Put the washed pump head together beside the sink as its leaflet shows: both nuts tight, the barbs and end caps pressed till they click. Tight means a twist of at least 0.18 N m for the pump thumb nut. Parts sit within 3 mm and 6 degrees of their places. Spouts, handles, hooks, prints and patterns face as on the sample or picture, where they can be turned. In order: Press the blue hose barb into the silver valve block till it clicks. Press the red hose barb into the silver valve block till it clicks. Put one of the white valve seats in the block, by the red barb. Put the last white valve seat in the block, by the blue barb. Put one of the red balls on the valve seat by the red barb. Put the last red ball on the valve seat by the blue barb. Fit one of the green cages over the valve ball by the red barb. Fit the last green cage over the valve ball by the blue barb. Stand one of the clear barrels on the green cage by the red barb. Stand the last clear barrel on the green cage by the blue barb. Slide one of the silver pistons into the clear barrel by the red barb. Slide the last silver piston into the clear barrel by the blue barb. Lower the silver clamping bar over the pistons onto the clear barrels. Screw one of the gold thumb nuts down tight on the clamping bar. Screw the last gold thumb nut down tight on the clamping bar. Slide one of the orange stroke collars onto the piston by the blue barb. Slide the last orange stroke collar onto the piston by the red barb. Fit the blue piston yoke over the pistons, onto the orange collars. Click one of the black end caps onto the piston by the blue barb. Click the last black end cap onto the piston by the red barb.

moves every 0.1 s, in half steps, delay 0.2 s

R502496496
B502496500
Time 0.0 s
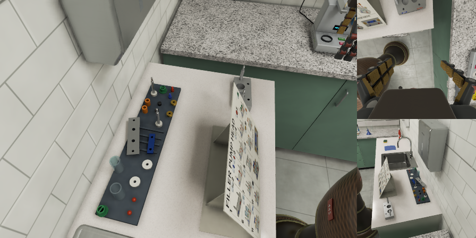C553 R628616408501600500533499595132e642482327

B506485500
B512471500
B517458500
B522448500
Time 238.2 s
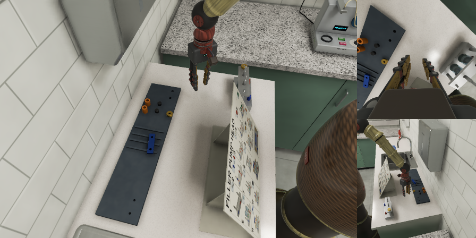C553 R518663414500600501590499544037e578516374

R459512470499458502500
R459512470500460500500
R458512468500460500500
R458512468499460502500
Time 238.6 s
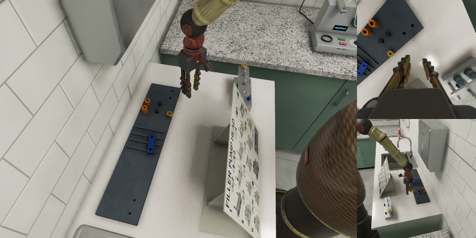C553 R509666408500600500574500568037e573520372

R460512469499460502500
R461514471499460502500
R459514470502460501500
R462516470500460500500
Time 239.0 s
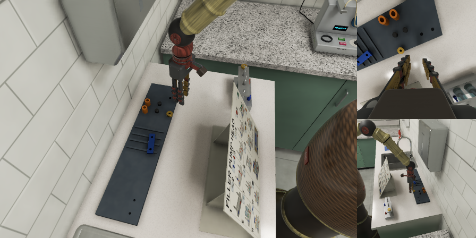C553 R500669402500600500552500585037e567524369

R460518469499466502500
R461522471499474502500
R472524479
R486520488
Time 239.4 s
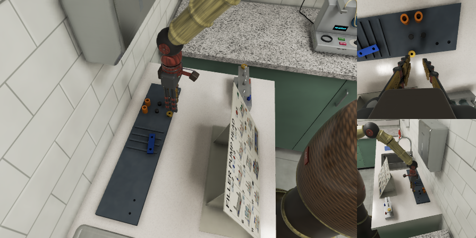C553 R492673396500600500529500596037e562530366

R497510496
hold
hold
R504496500500498500500
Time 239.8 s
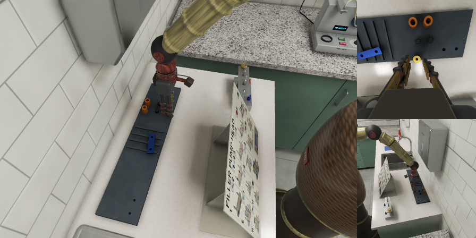C553 R488677394500600500525500597037e559534365

hold
R502498501500492500500
R500498500499482502500
R502500501499470502500
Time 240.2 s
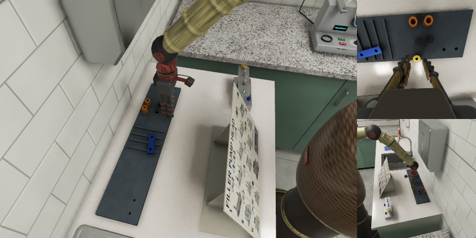C553 R489677394500600500524500597037e559534365

R502500501500464500500
R504500502500460500500
R502500501500460500500
R503500499502460501500
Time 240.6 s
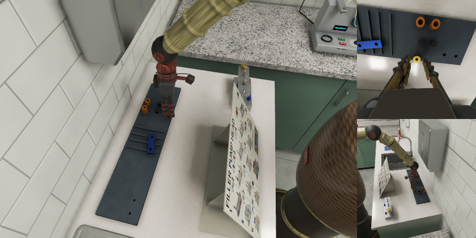C553 R488678394500600500504500600037e559534365

R503500499502460501500
R503500499500460500500
R502500501500462500500
R502500501499462502500
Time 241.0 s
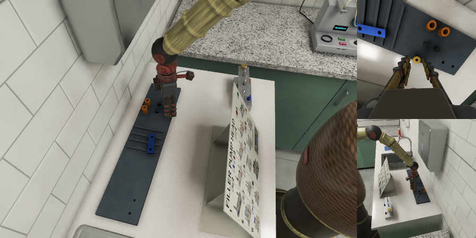C553 R488678394500600501475499597037e558535365

R502500501499460502500
R503500499500460500500
R502500501500462500500
R503500499500462500500
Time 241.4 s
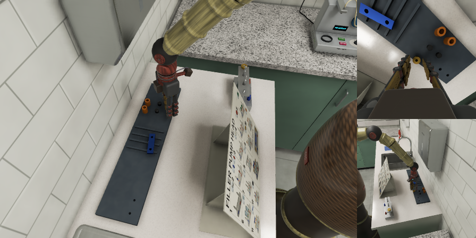C553 R488679394500600500450500586037e558535365

R503500499500460500500
R503502499500462500500
R502504501500464500500
R504510502500474500500
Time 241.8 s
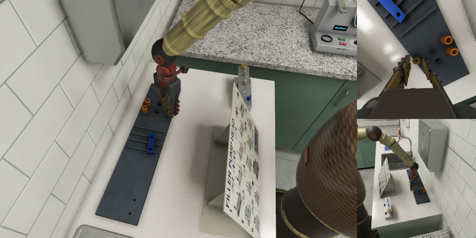C553 R488680394500600500428500570037e558536365

R504514500500486500500
R504514500
hold
hold
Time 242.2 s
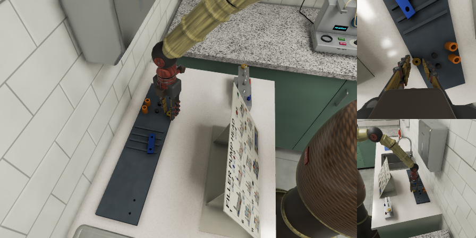C553 R488683394500600500418500558037e557538365

R503496499499500502481
R503496499
hold
hold
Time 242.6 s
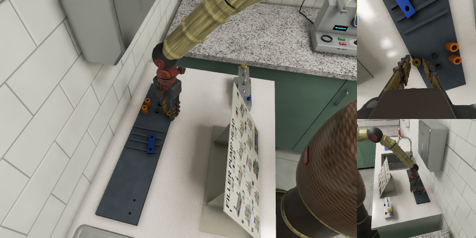C553 R488683394500600500418500558037e557539366

hold
hold
hold
hold
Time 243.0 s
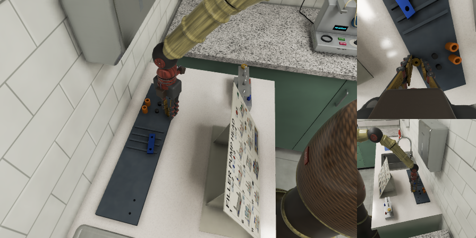C553 R488683394500600500418500558025e557538366

R503496499500500500492
hold
R502496501500500500504
hold
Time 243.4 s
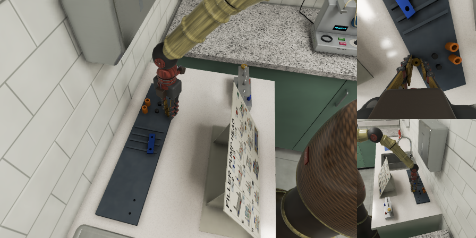C553 R488683394500600500418500558024e557538366

hold
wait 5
R504496502
hold
hold
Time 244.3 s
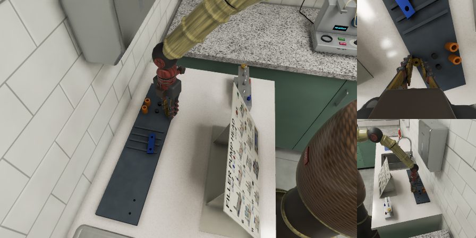C553 R488683394500600500418500558024e557539366

hold
R504484500
R511470501
R531456505502490501500
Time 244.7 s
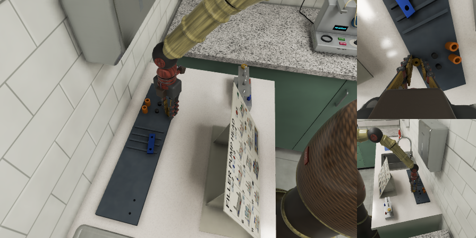C553 R488683394500600500418500558024e557539366

R555456507500478500500
R568456512500468500500
R574462513499464497500
R575468515499462497500
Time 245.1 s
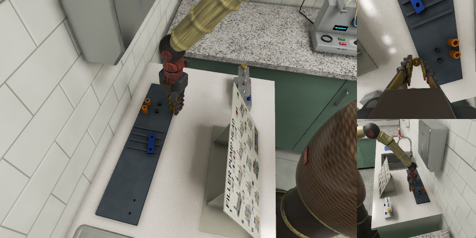C553 R495676395499600500413499550024e562531366

R573470514499462497500
R574470513500462500500
R574468513500462500500
R578468510500462500500
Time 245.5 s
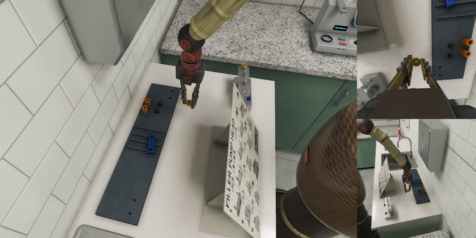C553 R510670398500600500403500525024e570521367

R575468511501462498500
R575470511501462498500
R576472509501462498500
R576472509500462500500
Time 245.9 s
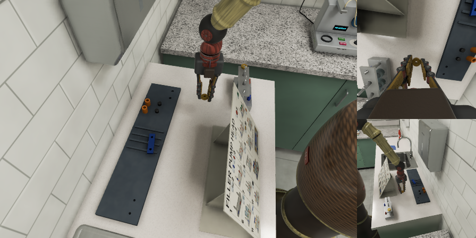C553 R525664401499600500400499498024e580512367

R576470509500462500500
R578472510499462497500
R576472509499462497500
R576474509501462498500
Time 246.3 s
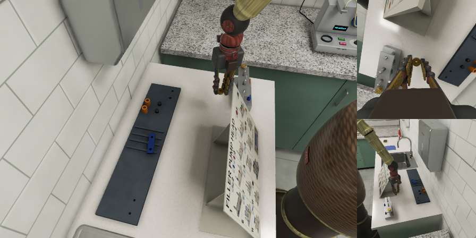C553 R540659403499600500404499472024e589505368

R574478508500462500500
R570486508500468500500
R560494510501478498500
R541504507501490498500
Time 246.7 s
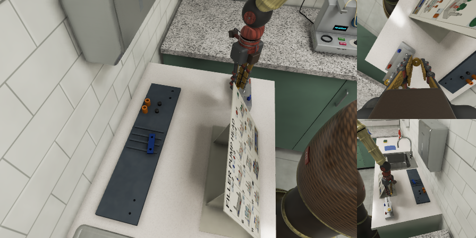C553 R555655405499600500415499448024e599499367

R522510505
R508508502
hold
hold
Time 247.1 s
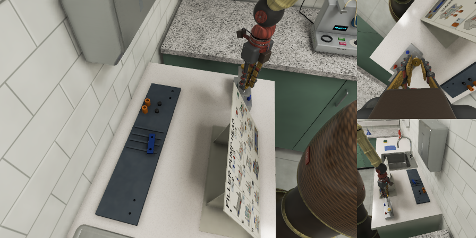C553 R562656407500600500418500442024e603498369

hold
hold
hold
hold
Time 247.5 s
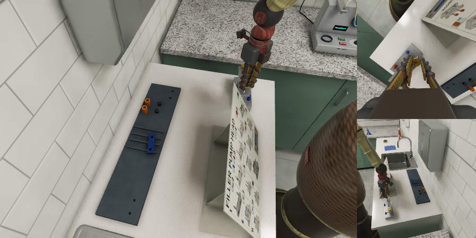C553 R562656407500600500418500442024e603498369

R500498496
hold
hold
hold
hold
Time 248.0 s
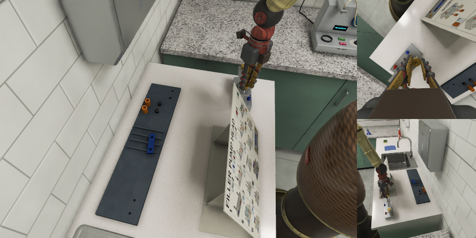C553 R562657407500600500418500442024e603498369

R502500496
R501504494
R501508494
R502508496
R503508499
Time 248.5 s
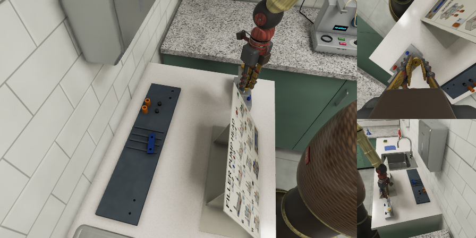C553 R562658406500600500418500442024e602499369

R503508499
R503508499
R503508499
hold
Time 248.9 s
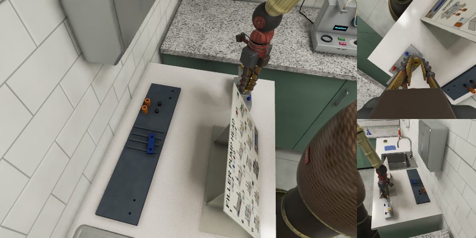C553 R562660406500600500418500442024e601500370

R503496499
hold
hold
hold
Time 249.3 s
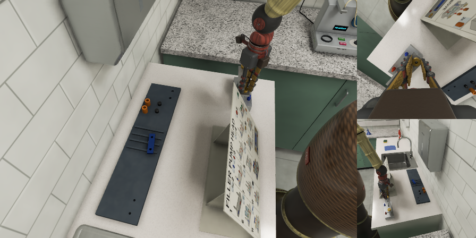C553 R562660406500600500418500442024e601501370

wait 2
R502498501500510500500
R502498501500526500500
R502500501500552500500
R502500501500578500500
R502500501500600500500
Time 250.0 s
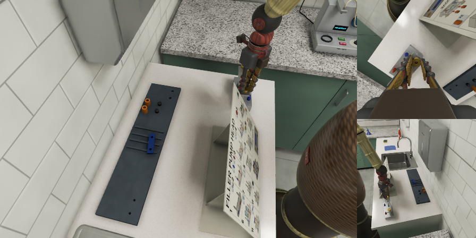C553 R562660406500600500414500449024e601501370

R502500501500610500500
R502500501500616500500
R502498501500618500500
R503498499500618500500
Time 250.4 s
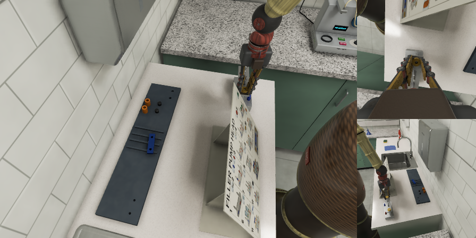C553 R562660406500600500400500508024e601501370

R503498499500618500500
R503498499500618500500
R503498499500616500500
R503498499500616500500
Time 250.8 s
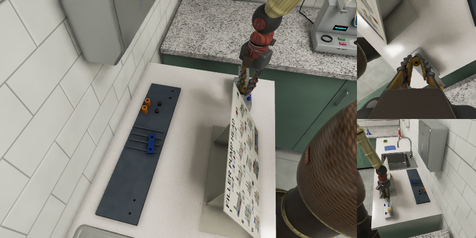C553 R562661406500600500438499578024e601501370

R503498499498616499500
R501498498498616499500
R501498498500616500500
R501498498500616500500
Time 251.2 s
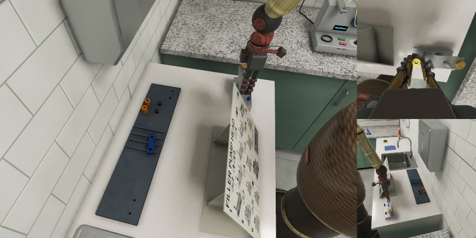C553 R562661406500600500513500599024e601501370

R500498500500616500500
R500498500500616500500
R500498500500618500500
R500498500500618500500
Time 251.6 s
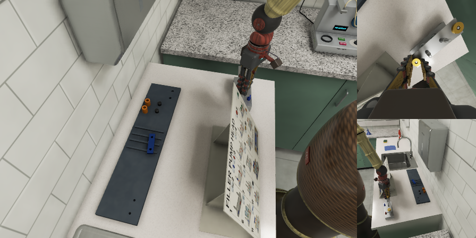C553 R562661406500600500580500559024e601501370

R500498500500616500500
R500498500500616500500
R500498500500614500500
R500498500500596500500
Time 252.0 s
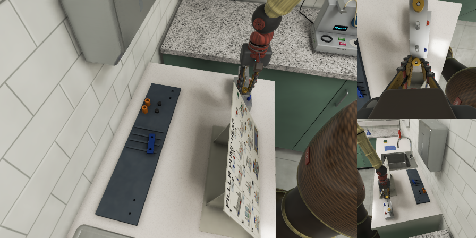C553 R562661406500600500598500483024e601501371

R500498500500572500510
R500498500500540500506
R500498500500510500500
R500498500500476500500
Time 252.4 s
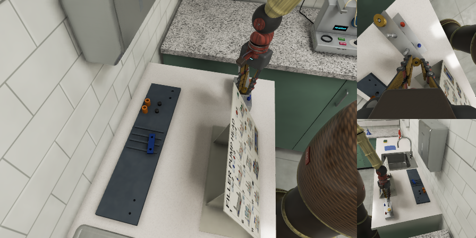C553 R562661406500600500566500425024e601501371

R503496499500446500500
R504496497500416500500
R504496497500394500500
R502498496500384500500
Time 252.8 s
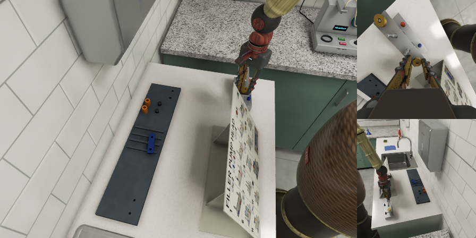C553 R561661407500600500574500433030e601501371

R501496498502380501500
R501496498500380500500
R501496498500380500500
R501498498500382500500
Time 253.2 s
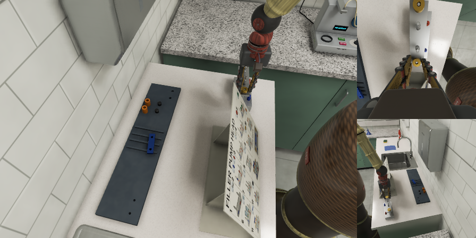C553 R562661407500600500600500503030e601501371

R504498497499382502500
R504498497499380502500
R502496496500380500500
R501496498502380501500
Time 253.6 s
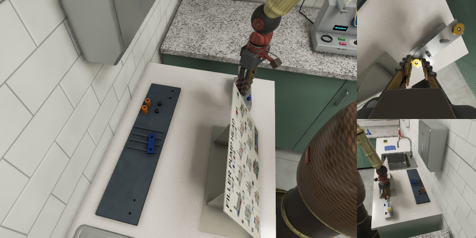C553 R562661407500600500566500575030e601501371

R501496498502380501500
R501498498500382500500
R501498498500382500500
R501496498500380500500
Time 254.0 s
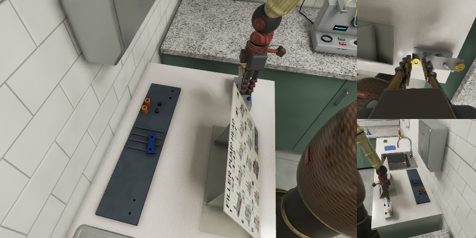C553 R562661407500600500488500599030e601501370

R504496497500380500500
R504496497500380500500
R502498496500382500500
R501498498499382502500
